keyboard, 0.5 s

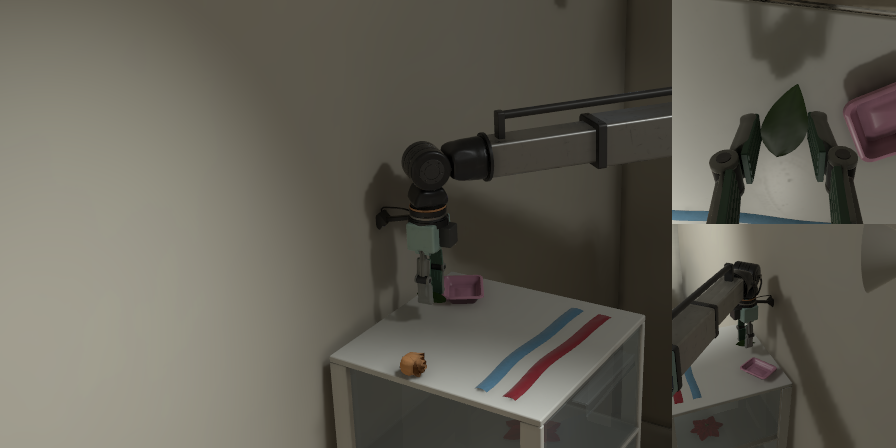R 109 770 1629, 0 100 -1, 49 1 87, 35. Camera 1708, -3 36 93, 100 7 0

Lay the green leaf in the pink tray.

> d50 f1 w67 e8 x1
